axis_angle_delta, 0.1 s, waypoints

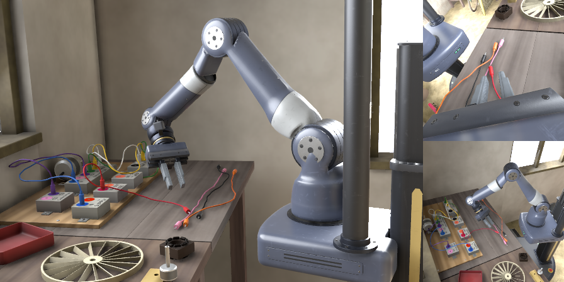R 438 57 66, -58 51 -64, 65 76 1, 24. Base. Camera -314 1203 458, 48 -86 -20, -88 -48 -4

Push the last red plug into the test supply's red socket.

position: -0.7 -0.2 -1.2; rotation: 0.30 0.92 -0.27 2.6
base: 0.1 0.0 0.1
